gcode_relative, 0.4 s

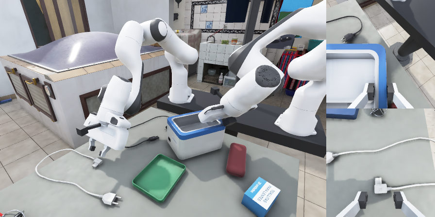R 832 -284 56, 60 1 -80, 1 -100 0, 44. L 484 37 119, -35 -49 -80, -81 58 0, 20. Camera 1096 179 475, -74 -49 -46, -55 84 -1

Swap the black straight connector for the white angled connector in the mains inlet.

T1 G91 G1 X10.0 Y-0.3 Z-15.4 A-0.1 B-0.1 C2.4 S44.4
T2 G91 G1 X0.0 Y0.1 Z0.0 A0.0 B0.0 C0.0 S0.4
